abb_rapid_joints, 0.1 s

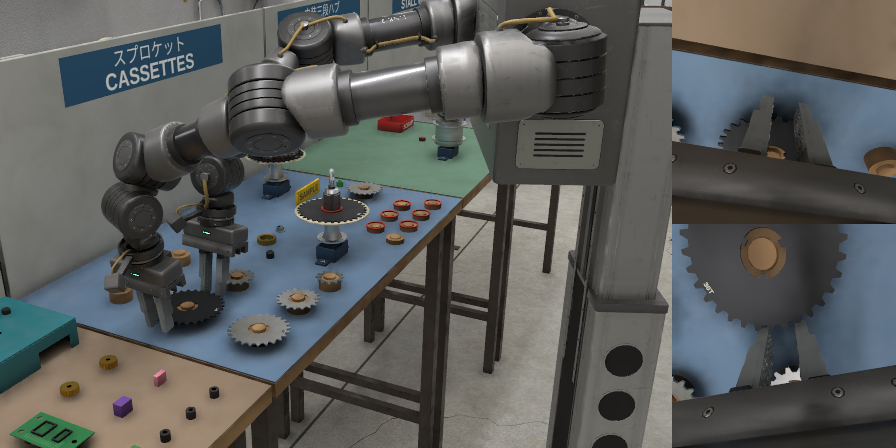R joints 85 -9 -124 58 -50 12 100, 590 31 26, 7 14 -99, 89 -45 0, 22. L joints 84 3 -130 41 -53 33 23, 652 158 29, -7 -14 -99, 90 -44 0, 22. Torso joints 827. Base. Camera 289 1232 648, 6 -92 -38, -100 -7 0
T_ROB_R: MoveAbsJ [85.5,-9.0,-123.9,57.6,-49.7,11.7,100.2], vmax, fine, tool0;
T_ROB_R: g_MoveTo 22.2;
T_ROB_L: MoveAbsJ [84.4,3.1,-129.8,40.7,-53.0,33.3,22.9], vmax, fine, tool0;
T_ROB_L: g_MoveTo 21.9;
Set_torso [827.3];
Set_base [0.0,0.0,0.0];

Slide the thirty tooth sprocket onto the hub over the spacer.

T_ROB_R: MoveAbsJ [85.4,-9.2,-123.7,57.3,-49.1,11.5,100.2], vmax, fine, tool0;
T_ROB_L: MoveAbsJ [84.3,2.9,-129.5,40.8,-52.9,33.8,23.0], vmax, fine, tool0;
